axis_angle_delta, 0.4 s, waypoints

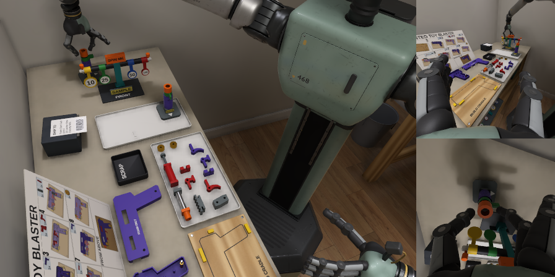R 289 -883 139, -3 -2 -100, -98 18 3, 40, tips 0 -29 145, 23 99 132, 0 28 147, -23 97 133. L 464 191 242, 13 -99 -7, -99 -13 -10, 126, tips 0 76 145, 23 -74 147, 0 -74 147, -23 -74 147. Base. Camera 873 137 893, -55 -36 -75, -62 78 7

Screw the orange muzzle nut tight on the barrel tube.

right position: -0.1 0.0 -0.1; rotation: 0.04 0.02 1.00 48.4; gripper: 4.0; thumb: 0.0 -0.1 0.0; index: 0.0 0.4 -0.4; middle: 0.0 0.0 0.0; ring: 0.0 0.6 -0.4
left position: 0.0 0.0 0.0; rotation: -0.68 -0.73 0.04 0.1
base: 0.0 0.0 0.0
